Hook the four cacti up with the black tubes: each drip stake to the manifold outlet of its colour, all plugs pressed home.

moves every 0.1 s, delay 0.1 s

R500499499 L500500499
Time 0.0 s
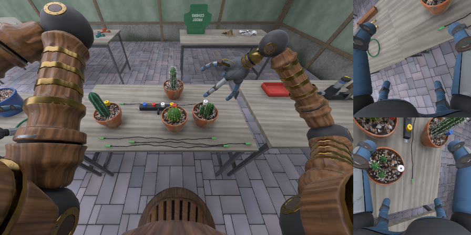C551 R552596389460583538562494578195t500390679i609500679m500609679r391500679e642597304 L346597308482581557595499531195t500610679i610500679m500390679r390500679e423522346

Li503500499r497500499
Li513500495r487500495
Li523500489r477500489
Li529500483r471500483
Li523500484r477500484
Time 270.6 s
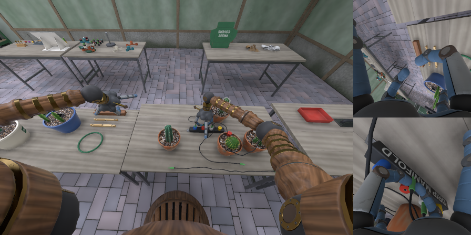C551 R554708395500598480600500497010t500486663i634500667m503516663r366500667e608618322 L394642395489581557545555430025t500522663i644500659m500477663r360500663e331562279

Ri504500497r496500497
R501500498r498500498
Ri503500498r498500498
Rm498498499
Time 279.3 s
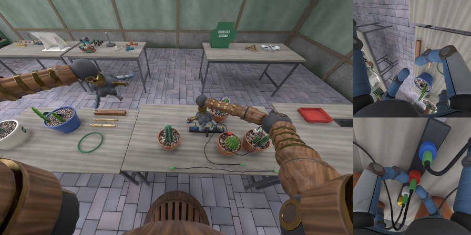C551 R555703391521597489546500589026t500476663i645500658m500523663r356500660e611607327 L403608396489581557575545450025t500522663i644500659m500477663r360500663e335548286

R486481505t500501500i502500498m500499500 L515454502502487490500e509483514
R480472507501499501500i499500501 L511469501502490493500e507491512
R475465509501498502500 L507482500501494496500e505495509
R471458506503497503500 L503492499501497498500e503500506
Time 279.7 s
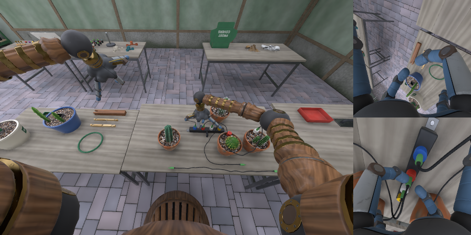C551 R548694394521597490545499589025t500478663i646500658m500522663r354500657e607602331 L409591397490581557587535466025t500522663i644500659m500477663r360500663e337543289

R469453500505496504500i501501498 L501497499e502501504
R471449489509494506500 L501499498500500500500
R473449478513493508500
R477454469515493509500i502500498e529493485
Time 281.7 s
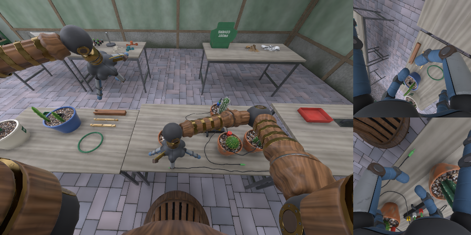C551 R493677313501600502506498600024t500478663i639500663m500522663r354500657e593610334 L410590398490581557588534467025t500522663i644500659m500477663r360500663e338542290

R501554494i505500496e502523487
R501540497500499501500i504500496e504524485
R501524499e505519488
R501511499
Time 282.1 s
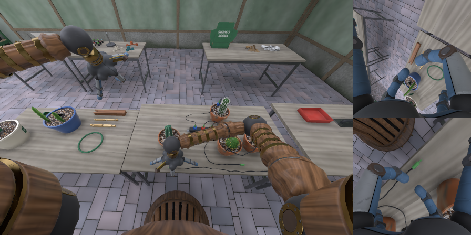C551 R492698311501600500503500600024t500478663i644500659m500522663r354500657e594620329 L409590398490581557588534467025t500522663i644500659m500477663r360500663e338543290

hold
hold
R501499500
hold
hold
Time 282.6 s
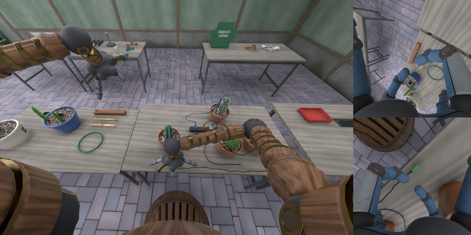C551 R492700311500600500503500600024t500478663i646500658m500522663r354500657e594620328 L409590398490581557588534467025t500522663i644500659m500477663r360500663e338542290

R499503500
R496509500
R494519500500499501500
R493527501
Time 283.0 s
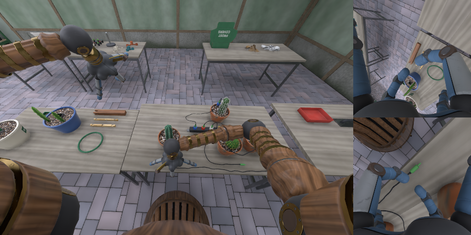C551 R490704312500600500502500600024t500478663i646500658m500522663r354500657e593622328 L409590398490581557588534467025t500522663i644500659m500477663r360500663e338542290

R496532501e493510495
R498531500e495509495
R500524499e497508495
R501515499
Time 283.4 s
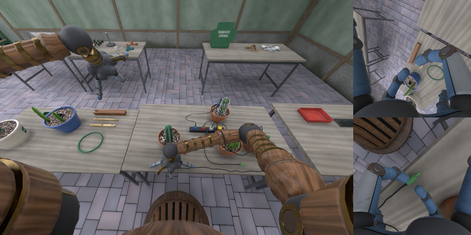C551 R489718312500600500502500600024t500478663i646500658m500522663r354500657e590627325 L409590398490581557588534467025t500522663i644500659m500477663r360500663e338543290

R501508499
R501504499
hold
hold
R501501499t500505500m500495500
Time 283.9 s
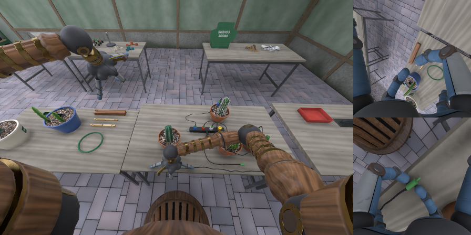C551 R489720312500600500502500600024t500478663i646500658m500522663r354500657e590628325 L409590398490581557588534467025t500522663i644500659m500477663r360500663e338543290

hold
hold
Rt500504501m500496501
Rt500504501m500496501
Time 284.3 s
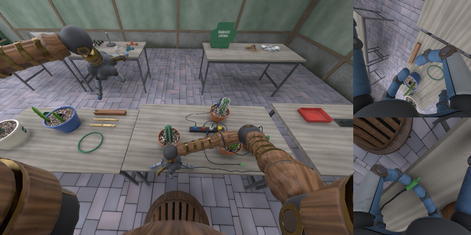C551 R489720312500600500502500600013t500484662i646500658m500517662r354500657e590628325 L409590398490581557588534467025t500522663i644500659m500477663r360500663e338543290

Rt500501500m500499500
Rt500502497i496500503m500495496r503500502
Rt500505495i492500506m500491492r507500506
Rt500507495i492500506m500488492r507500506
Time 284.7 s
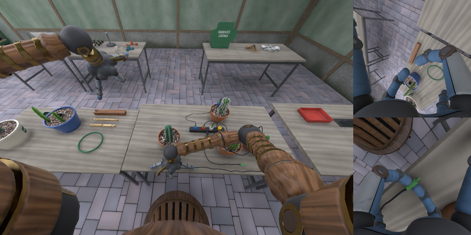C551 R489720312500600500502500600009t500485661i642500660m500514661r355500658e590628325 L409590398490581557588534467025t500522663i644500659m500477663r360500663e338543290

R500500499i492500506r508500506
Ri492500506m500490494r508500506
Rr508500506
Ri492500505
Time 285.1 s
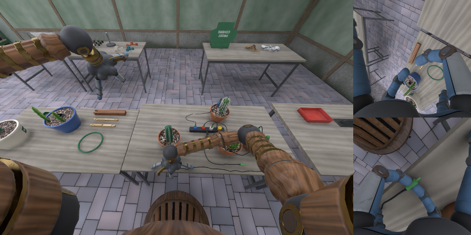C551 R489720312500600500502500600008t500486661i637500664m501513661r357500660e590628325 L409590398490581557588534467025t500522663i644500659m500477663r360500663e338543290

Ri492500505r508500506
hold
Ri492500505
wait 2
R501498499
R502494499
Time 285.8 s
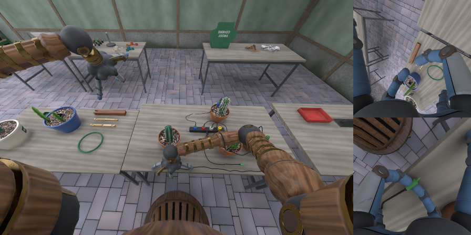C551 R489719312499600500502500600008t500486661i633500667m501513661r359500661e590628325 L409590398490581557588534467025t500522663i644500659m500477663r360500663e338543290

R502488500i493500504r508500506
R501480500i494500504r508500506
R501465499i495500503r508500505e501486509
R501452500i495500503r508500505e501480513
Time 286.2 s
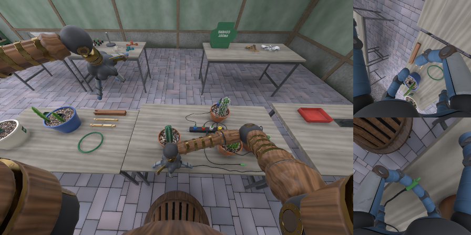C551 R489710312499600500502500600008t500486661i625500672m500513661r368500668e591625326 L409590398490581557588534467025t500522663i644500659m500477663r360500663e338543290

R501444501i494500503r508500505e501478514
R502441502i495500503r508500505e501478513
R503440504500500500500i496500503r508500504e501476513
R504441508501500500500i496500503r509500504e502475513
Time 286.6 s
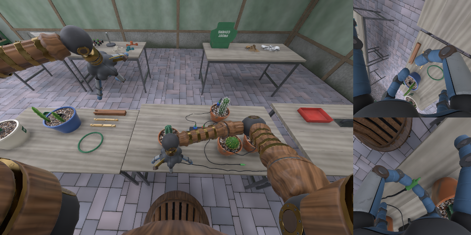C551 R490685314499600501502499600008t500486661i620500675m500513661r378500674e593615332 L409590398490581557588534467025t500522663i644500659m500477663r360500663e338543290

R506442513502500500500e504472513
R508443518502501501500e508470511
R511447525502501501500e514471508
R514452532503501502500e518472504
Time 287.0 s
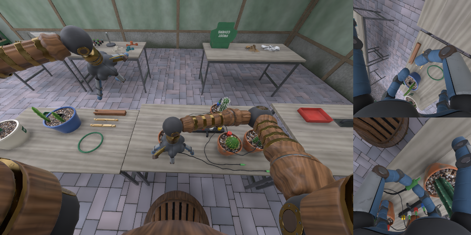C551 R493661322497600504503496600008t500486661i617500677m500513661r384500676e596603336 L409590398490581557588534467025t500522663i644500659m500477663r360500663e338543290

R516457538504501502500e522471502
R518461543505502502500e522473499
R518465546505504502500e521477497
R517469547504505502500e517479497
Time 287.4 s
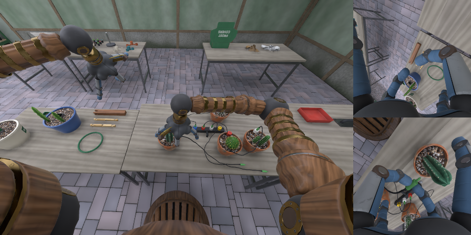C551 R499644341494599510506490599008t500486661i617500677m500513661r384500676e606591336 L409590398490581557588534467025t500522663i644500659m500477663r360500663e338543290

R512474547502507501500e509483500
R506480547500508500500e499486504
R495491542496506498500e485490510
R484502537493504497500e470494515
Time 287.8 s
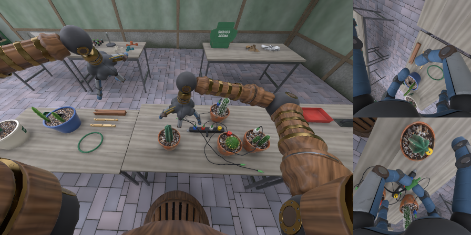C551 R501635361495599509516492598008t500486661i617500677m500513661r384500676e605585338 L409590398490581557588534467025t500522663i644500659m500477663r360500663e337543290

R471513531493504496500e458499518
R462520524495503497500e452504517
R461521515498502499500e455506513
R467519508500501500500e465506508
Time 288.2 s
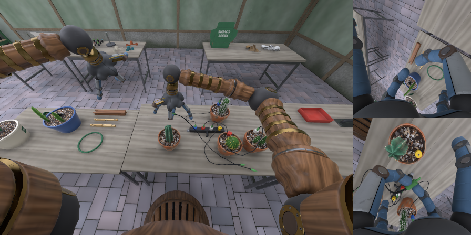C551 R487643372500600499520501598008t500486661i616500677m500513661r384500676e587585344 L409590397490581557588534467025t500522663i644500659m500477663r360500663e338542289

R478513503
R487508500
hold
R499501499
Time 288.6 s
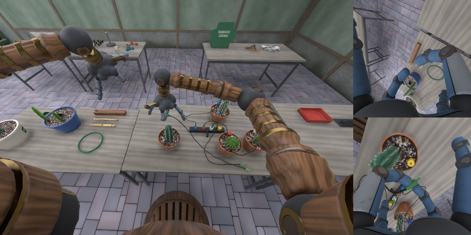C551 R480647374500600500520500598008t500486661i617500677m500513661r384500676e580587346 L410590397490581557588534467025t500522663i644500659m500477663r360500663e338542290

hold
hold
hold
hold
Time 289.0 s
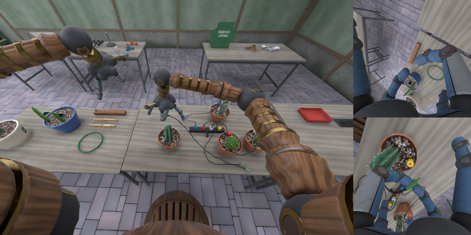C551 R480647374500600500520500598008t500486661i617500677m500513661r384500676e580587346 L409590397490581557588534467025t500522663i644500659m500477663r360500663e338543289

R497507499
R493517500t500505497i499500500m500492495r501500501
R492530500t500504498m500493496
R494540500501500499500m500494496e490518497
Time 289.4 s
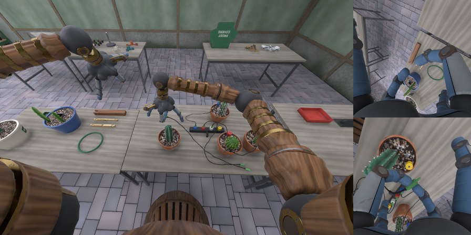C551 R477655374500600500520500598008t500486662i615500677m500514662r384500677e578591345 L409590398490581557588534467025t500522663i644500659m500477663r360500663e338543290

R497545500e493519496
R500543500t500504497m500495496e496520495
R501538498e497520494
R501530498e497516495
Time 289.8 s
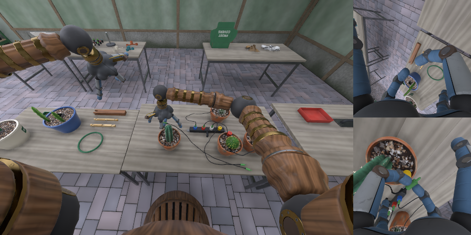C551 R476674374501600500521500598008t500486662i615500677m500514662r385500677e576599343 L410590397490581557588534467025t500522663i644500659m500477663r360500663e338542289

R501521498t500503498m500495497e497512496
R501513499e497507498
R500510499e497504499
R500508499
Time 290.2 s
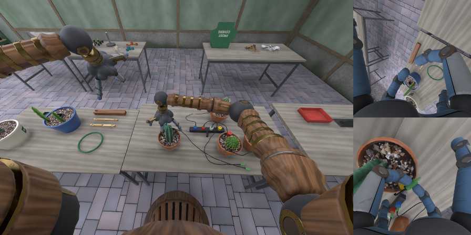C551 R476681374501600500520500598009t500486662i615500677m501514662r385500677e575603342 L410590397490581557588534467025t500522663i644500659m500477663r360500663e338542289

R500507499
R501507499
R503506499
R503504499
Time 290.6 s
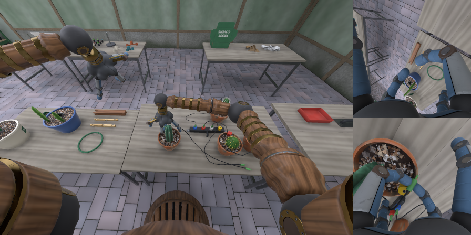C551 R476684374500600501520499598009t500485662i615500677m502514662r385500677e575604341 L410590398490581557588534467025t500522663i644500659m500477663r360500663e338542290

hold
hold
hold
Rt500508495i505500498m498489492r494500497
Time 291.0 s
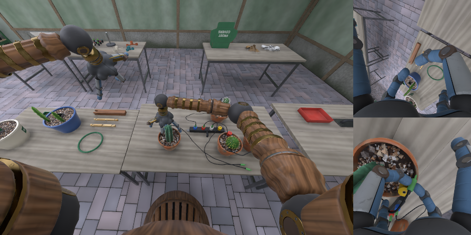C551 R476685374501600501520499598009t500485662i615500677m502514662r385500677e575605341 L410590398490581557588534467025t500522663i644500659m500477663r360500663e338542290

Rt500513490i507500497m498480484r493500497
Rt500517486i504500498m498475478r496500498
Ri499500500r501500500
Rt500517486i496500501m498475478r504500502
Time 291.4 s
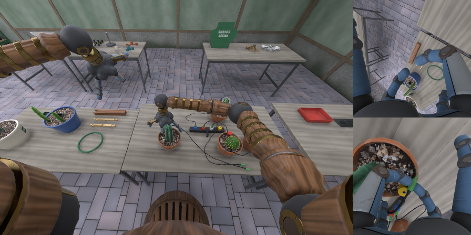C551 R476685374501600501520499598007t500486662i620500675m502514661r380500675e575605341 L410590398490581557588534467025t500522663i644500659m500477663r360500663e338542290

Ri497500502
R502498499i498500501
R501496499
R500490499
R500482499499501500500
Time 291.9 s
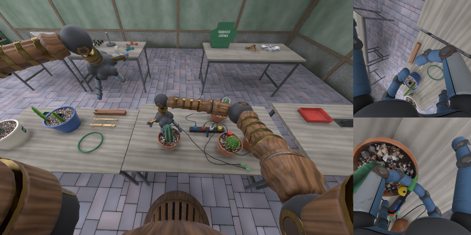C551 R476684374501600501520499598007t500486662i616500677m502514661r383500677e575604341 L410590398490581557588534467025t500522663i644500659m500477663r360500663e338542289

R502477498497505496500
R505478497494510491500e478483509
R508483497492515487500i499500500r502500500
R511490497492518483500
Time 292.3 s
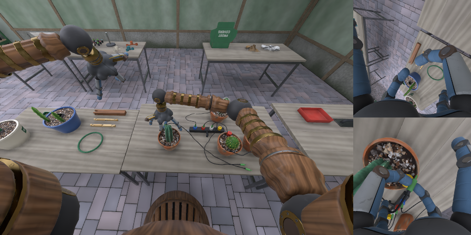C551 R477675374509599494531503595007t500486662i616500677m502514661r383500677e568598344 L409590398490581557588534467025t500522663i644500659m500477663r360500663e338542290

R512497496492517482500e464487506
R511501496494515483500e466478507
R509502497496512486500e470478506
R506503498498507491500e478486503
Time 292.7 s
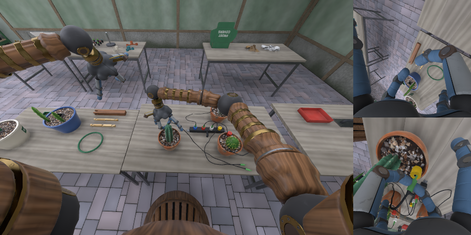C551 R483674372530593479554502584007t500486662i615500677m502514661r385500677e556591347 L410590397490581557588534467025t500522663i644500659m500477663r360500663e338542289

R504503498499504496500e487494501
hold
R502500499
hold
